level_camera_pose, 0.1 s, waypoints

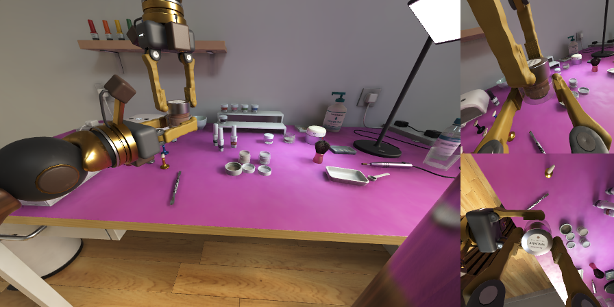R -111 54 333, 0 100 -1, 68 0 74, 50. L -112 100 332, 47 0 88, 88 0 -47, 51. Camera 283, 1 47 88, 100 -1 0
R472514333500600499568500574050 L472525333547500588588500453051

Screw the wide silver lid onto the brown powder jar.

R472515334501600499568501574036 L472525333546500589589500454039
